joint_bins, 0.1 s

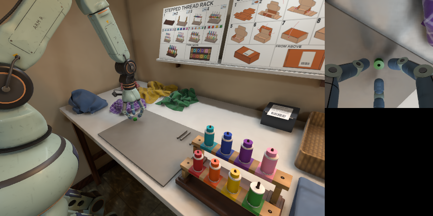R joints -3 31 122 -1 19 4, 388 23 823, 0 0 -100, 100 0 0, 36, tips 0 -26 146, 22 13 146, -23 13 146. Torso joints 274. Base. Camera -17 -615 1228, 62 64 -46, 69 -72 -8

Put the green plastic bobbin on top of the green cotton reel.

128 128 128 128 128 128 56 128 133 128 125 126 128 131 126 128 128 128 128 128
